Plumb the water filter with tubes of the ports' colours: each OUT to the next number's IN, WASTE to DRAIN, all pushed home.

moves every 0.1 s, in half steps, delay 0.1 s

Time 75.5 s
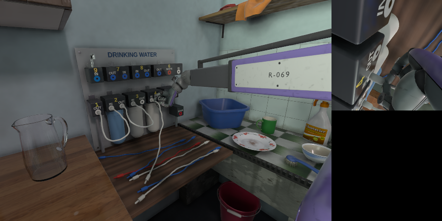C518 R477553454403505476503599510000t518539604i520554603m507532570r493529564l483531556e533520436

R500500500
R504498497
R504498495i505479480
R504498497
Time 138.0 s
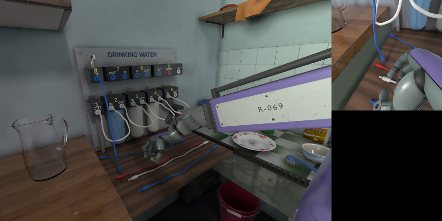C518 R477593371462578450431512571009t517528604i518568605m507536587r491532578l481532570e531543359

R510568487537472487500
R506556492532478488500
R503540495525484490500
R502522496517490492500
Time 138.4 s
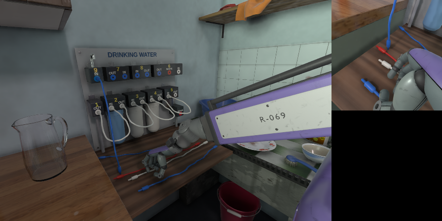C518 R479606369476590464421503561009t517528604i518568605m507536587r491532578l481532570e528550355

R503508499508494497500
hold
hold
hold
R500514496498500504500t500503500i500497500
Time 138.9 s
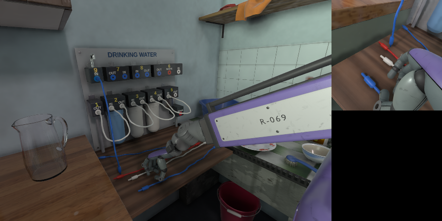C518 R479607369478592467419502559009t517528604i518568605m507536587r491532578l481532570e528550355

R497528492497500505500t500504500i501495500
R498534490496500505500t500504500
R498532490496500503500t500501499i500498499l501500500
R497528492t501507497i501492496m500499497r500499497l501500498
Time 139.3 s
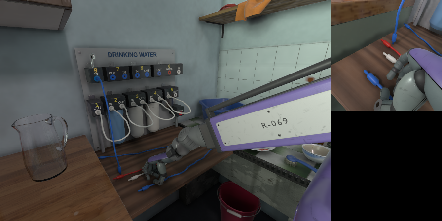C518 R478613368476591465419501559003t517532604i518563605m507536587r491532578l481532570e528557355

R496518494499500502500t500499500i500499500m499500500r501500500l501500500
R498510495t500501500i500498499
Rt499498502i499503502m500501502r500500501
Rt500499501i500503501
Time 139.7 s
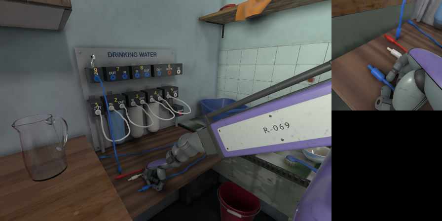C518 R478617366475590465419500559000t518534603i519560603m506536586r492531578l482532570e528559354

Rt500498502
Ri500503502
Rt500502501i500497500
Rt500503501i500496500
Rt500504501
Ri501496499
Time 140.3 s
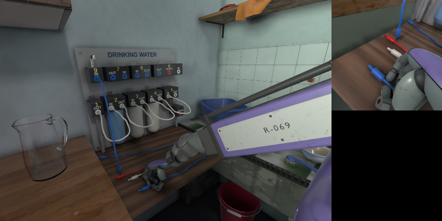C518 R478616366475590465419500559000t518536603i519559604m506537587r491531578l482532570e528559354

Rt500503501i501495499
Rt499503500
Rt499503500i500495498
Rt499503500i500495498
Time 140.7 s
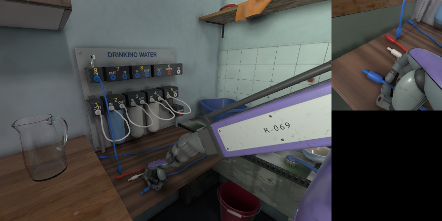C518 R478616366475590465419501559000t518538604i519556604m506537587r491531578l482532570e528559354

Rt500504498i501494496m500499499r500500499
Rt501513492i503486490m500498496r500499496l501500497
Rt503521484i506480481l502499496
Rt503523482i506479479m500498496r500499496
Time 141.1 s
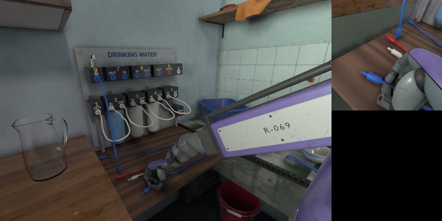C518 R478617366475590465419501559000t518539603i519555604m507535585r491531576l482532569e528559354

Rm500498496r500499496l502500496
Rt503523483i506479480m500498496r500499496l501499496
R499492502m500499496r500499496l501499496
R499480502m500499496r500499496l501499496
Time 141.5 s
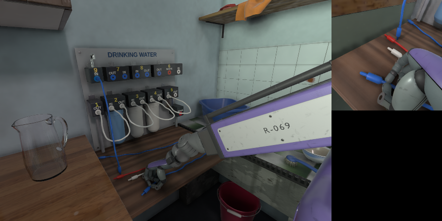C518 R478617366475590465419500559000t518540603i519555604m507533580r492530572l483531563e528559354

R498462504497502501500t503521484i506480481m500499496r500499496l501500496
R497444505493506501500t502517488i504483485m500499496r500499496
R495436506488510501500t501513492i503486489m500499496r500499496l500500497
R495442506486512502500t501512493i503487490m500499496r500500496
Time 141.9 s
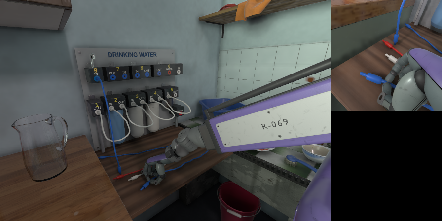C518 R477608367474589462421502561000t518540603i519555604m507532576r492528568l484530559e528551355

R497460505488510501500t501514491i503485488m500499496r500500496l500501498
R498480504493506501500m500500497
Rt501511494i503488491m500501497r500500497
hold
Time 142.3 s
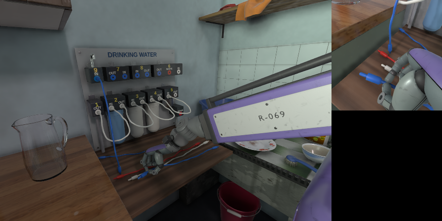C518 R476601368471586458424506565000t518540603i520555604m507531571r492528565l483531556e527547355

hold
R501482503493506501500
R497464505482514500500
R493446510473522501500r500501499
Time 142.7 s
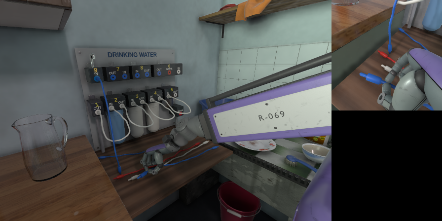C518 R476599368469584456426508567000t518540603i519555604m507532569r492528564l483531556e527544356

R491436514467528500500t501512493i503487490l501500501
R491426515462532500500t502515491i504485488
R487422518460534501500t502517489i504483486
R485422522460534501500t503519486i505481483
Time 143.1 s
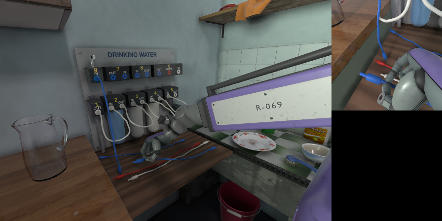C518 R473585370459572444441526577000t518540603i519555604m507532569r492529564l483531556e526534360

R484424524460534501500t503521484i506480481
R484424525460536501500t503523482i506478479l500500501
R481426526460536501500
R479428530460536501500
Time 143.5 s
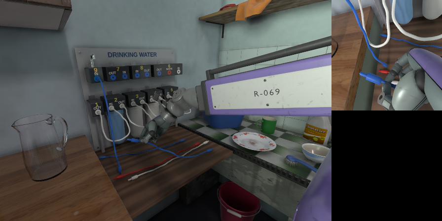C518 R469569375444555438461549578000t518540603i519555604m507532569r492529564l483531556e524523365

R478430532460534501500
R479430534460534501500
R478430538460536501500
R475432539460536501500
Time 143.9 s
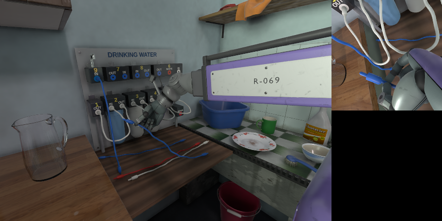C518 R463554382429538441480570569000t518540603i519555604m507532569r492529564l483531556e521513372

R474434541460536501500
R474434545461534499500
R473436547461534499500
R470436550461534499500
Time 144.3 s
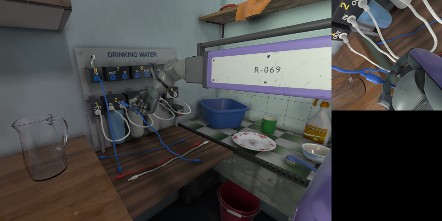C518 R457539392415523452496587549000t518540603i519555604m507532569r492529564l483531556e517504380

R468436554461534499500
R468436558461534499500
R467440560461532499500
R467444560465530499500
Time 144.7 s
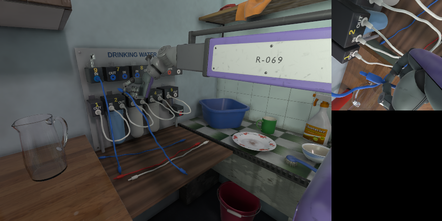C518 R450526404406513469506597522000t518540603i519555604m507532569r492529564l483531556e510494390

R467452555471524500500
R473466549482516500500
R478478538491508500500
R490488522
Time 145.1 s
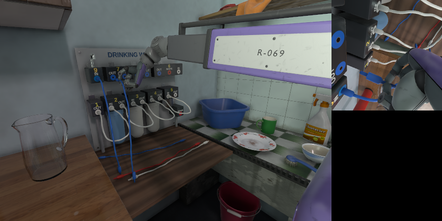C518 R443518415402509482509600503000t518540603i519555604m507532569r492529564l483531556e504488400

Rt503521484i506479481
R503498499t502517488i504482485r500500498l501500499
Rt501513492i503486489m500499499r500499497
Rt501511494i503488491m500500499r500499498
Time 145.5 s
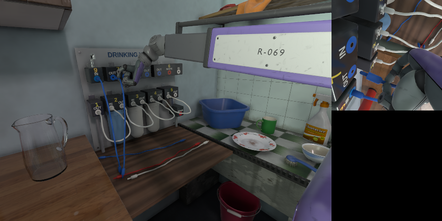C518 R442517417402509482509600503000t518540603i519555604m507532569r492529564l483531556e503487401

Rr499500499l500500501
Rt501511493m500500501
hold
hold
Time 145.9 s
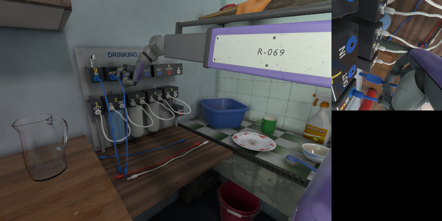C518 R442517417402509482509600503000t518540603i519555604m507532569r492529563l483531555e503487401

Rm500501500l501500501
hold
hold
hold
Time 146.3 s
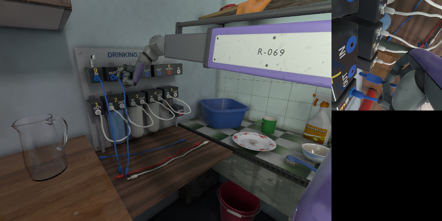C518 R442517417402509482509600503000t518540603i519555604m507532569r492529563l483531556e503487401

hold
hold
hold
hold
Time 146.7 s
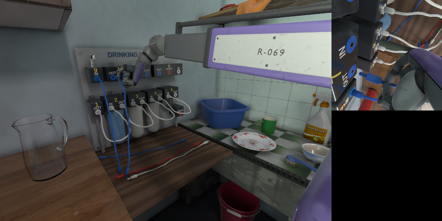C518 R442517417402509482509600503000t518540603i519555604m507533570r492529563l483531556e503487401

hold
hold
hold
hold
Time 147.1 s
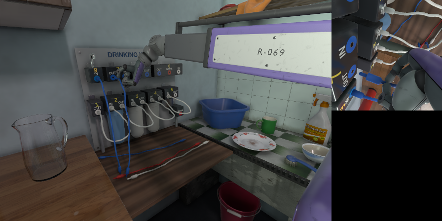C518 R442517417402509482509600503000t518540603i519555604m507533570r492529563l483531556e503487401

hold
hold
hold
hold
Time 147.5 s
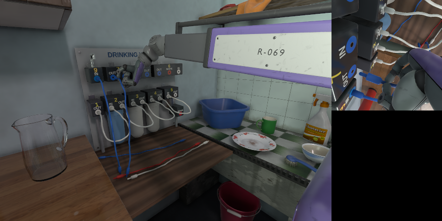C518 R442517417402509482509600503000t518540603i519555604m507533570r492529563l483531556e503487401

R497498505498496499500
R492496512496492498500
R491496515498492499500
R491498514
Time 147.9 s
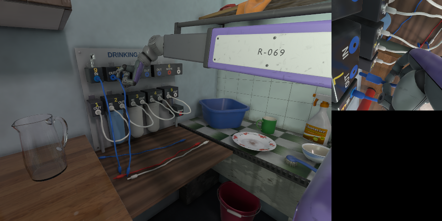C518 R440517419403510479509600502000t518540603i519555604m507533570r492529563l483531556e501487405

R494498513500498500500
R495498511
R492496512
R491498514t501512492i503487489
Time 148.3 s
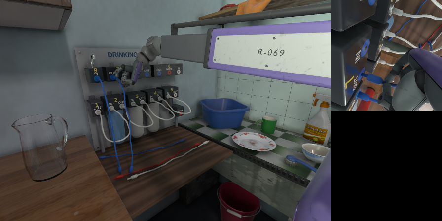C518 R439517421403510477510600502000t518540603i519555604m507533570r492529563l483531556e499487408

R491498515t502515490i504485487
R491500515t502517488i504483485
R488500516t503519487i505481484
R487500518t503521485i505480482
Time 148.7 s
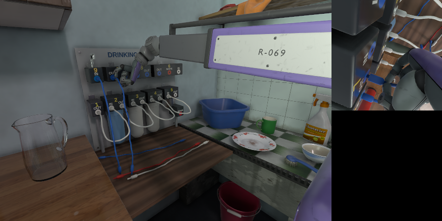C518 R437517423403510477510600502000t517540603i519555603m507533570r492529563l483531556e498487410

Rt504523483i506478480
R491502515t504522483i505479480
Rl501500502
Ri506478480
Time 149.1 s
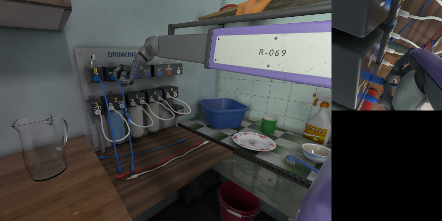C518 R436517424403510477509600502000t517540603i519555603m507533570r492529563l483531556e497487411

hold
R496500509r500500499
R500500504
R503500499
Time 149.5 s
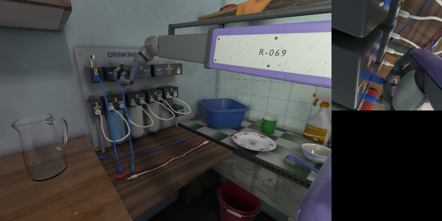C518 R437517424403510477509600502000t517540603i519555604m507533570r492529564l483531556e497487410

R504498497
R505498498t504522482
R505498498
hold
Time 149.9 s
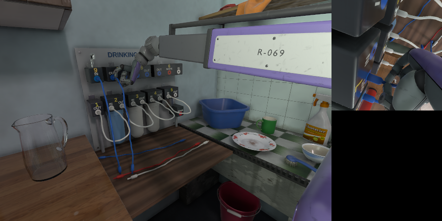C518 R437517423403510477509600502000t517540603i519554604m507533570r492529564l483531556e498487410

R503498499t504519486i505481483l501500500
Rt503515490i504484487m500499499r500500498l500500499
Rt502513492i503486489
Rt502507495i502492493m500500502r500500502l500500502
Rt501497500i500503498m500503508r499501506l500500509
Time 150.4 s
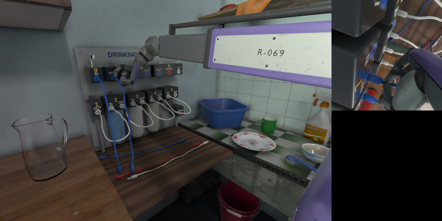C518 R437517423403510477509600502000t517540603i520555604m507532569r492528563l483531555e498487410

Rt500490501i498512501m499504515r499502513l500501511
Rt501489501i498513502
Rt500490501i498511502m500501505
Rt500495500i499504501m500501503r500501503l500501502
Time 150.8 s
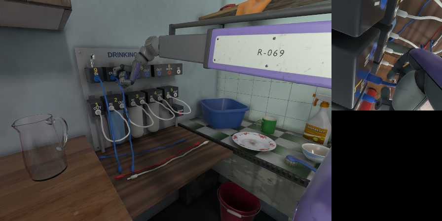C518 R437517423403510477510600502007t518529604i518567605m506535583r491530576l482532566e498487410

Rt500499500m500501503r500501502l500501505
Ri500499500m500501503
hold
R504496500m500500502
R522496504
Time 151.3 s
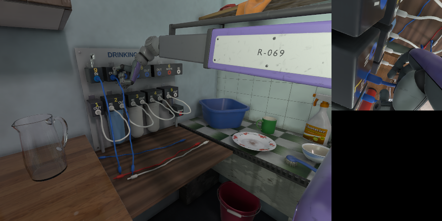C518 R437517423403510477509600502009t518528604i517568605m507536586r491531578l482532570e498487410

R542496504497500501500
R562512490490504502500
R572530470480506504500
R572550450468508507500
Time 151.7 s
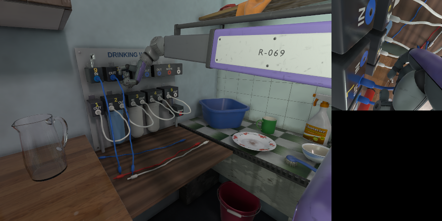C518 R446519422403508479509600497009t518528604i518568605m506536587r491531579l482532570e509490408

R570564440459512507500
R565572433457514506500
R558572432456514504500
R553576434454514503500
